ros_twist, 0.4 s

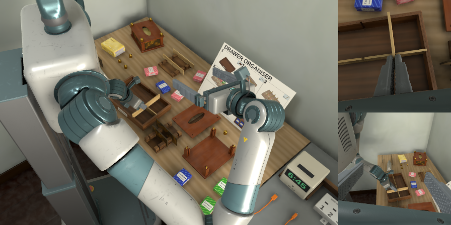R 388 -154 580, -22 91 -34, 97 19 -14, 128. L 301 228 56, 46 23 -86, 46 -89 0, 4. Base. Camera 108 -726 1205, 20 59 -78, 95 -32 0

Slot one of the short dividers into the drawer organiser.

right_twist: {linear: {x: 0.000, y: 0.000, z: 0.000}, angular: {x: 0.00, y: 0.00, z: 0.00}}
right_gripper: {position: 0.128}
left_twist: {linear: {x: 0.003, y: 0.002, z: -0.027}, angular: {x: -0.01, y: 0.01, z: 0.00}}
left_gripper: {position: 0.000}
cmd_vel: {linear: {x: 0.000, y: 0.000}, angular: {z: 0.000}}
